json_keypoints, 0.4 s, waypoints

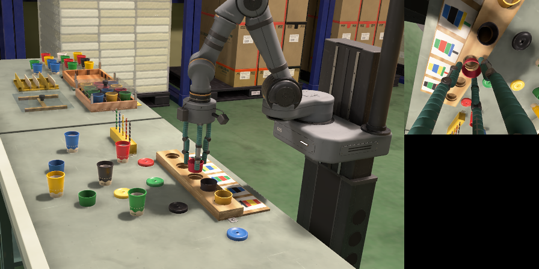R 439 -56 82, 1 1 -100, 34 94 1, 48. Base. Camera 1114 1258 706, -44 -83 -34, -89 45 6
{"arm": {"points": [438.4, -56.6, 202.0, 427.7, -88.0, 81.8, 450.7, -23.7, 82.3]}, "base": [0.0, 0.0, 0.000]}

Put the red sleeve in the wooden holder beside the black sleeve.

{"arm": {"points": [437.4, -57.4, 189.9, 426.3, -88.3, 69.9, 448.6, -26.2, 69.9]}}
